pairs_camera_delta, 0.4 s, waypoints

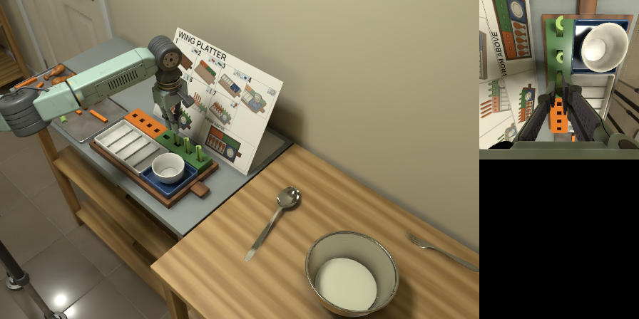R -189 -102 1328, 0 68 74, -66 55 -51, 9. Base. Camera 1035, 0 -68 -74

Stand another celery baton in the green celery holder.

position x=+0 y=+5 z=+5 grip=-3 | base forward=+0 left=+0 turn_left=+0.0
